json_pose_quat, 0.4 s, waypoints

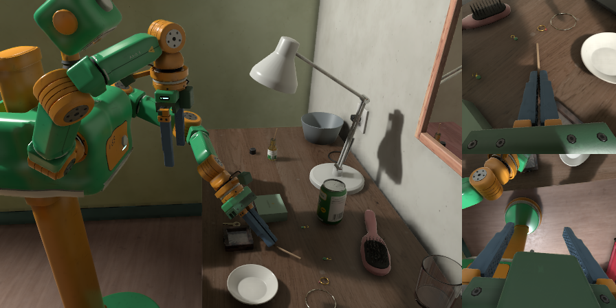R 329 -149 284, -1 0 -100, 0 -100 0, 80. L 537 -116 32, 69 -39 -61, -50 -87 -1, 3. Camera 528 -796 640, -11 87 -48, 99 12 0
{"right": {"position": [0.329, -0.149, 0.284], "rotation": [0.000, -1.000, 0.001, 0.005], "gripper": 0.080}, "left": {"position": [0.537, -0.116, 0.032], "rotation": [0.111, 0.866, -0.232, 0.429], "gripper": 0.003}}

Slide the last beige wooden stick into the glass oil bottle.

{"right": {"position": [0.328, -0.148, 0.285], "rotation": [0.000, -1.000, 0.000, 0.000]}, "left": {"position": [0.538, -0.116, 0.037], "rotation": [0.110, 0.866, -0.232, 0.429], "gripper": 0.000}}
